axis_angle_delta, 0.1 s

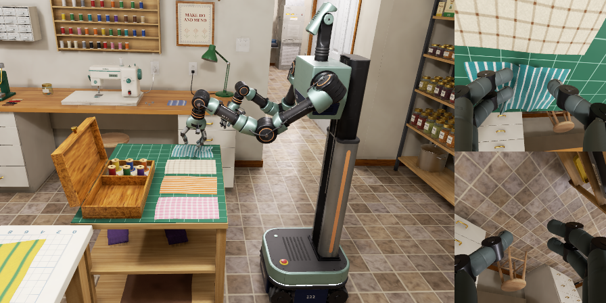R 461 -320 896, 34 -6 -94, 59 79 16, 38, tips 0 -28 146, 12 27 147, -12 27 147. L 647 102 954, 16 -28 -95, 99 10 14, 38, tips 0 28 146, 12 -27 147, -12 -27 147. Base. Camera 602 1663 1582, -7 -92 -40, -100 6 3

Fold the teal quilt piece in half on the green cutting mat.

right position: 1.1 0.7 1.0; rotation: -0.26 -0.32 0.91 7.7; gripper: 3.8; thumb: 0.0 0.0 -0.1; index: 0.0 0.1 0.0; middle: 0.0 0.0 0.0
left position: 0.1 -0.4 -0.3; rotation: 0.45 0.89 0.00 1.2; thumb: 0.0 -0.1 0.0; index: 0.0 0.0 0.0; middle: 0.0 0.0 0.0
base: 0.0 0.0 0.0
